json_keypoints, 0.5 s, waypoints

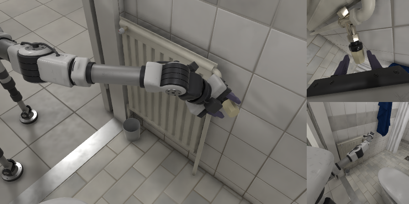R 1002 -333 604, 74 12 -66, 64 16 75, 53. Camera 751 -803 1179, 5 66 -75, 100 -8 0
{"arm": {"points": [913.2, -346.9, 683.0, 978.9, -339.1, 576.4, 1025.6, -327.1, 631.0]}}

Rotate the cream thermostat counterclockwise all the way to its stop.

{"arm": {"points": [922.1, -345.2, 674.6, 994.4, -336.2, 575.7, 1028.2, -327.5, 615.3]}}
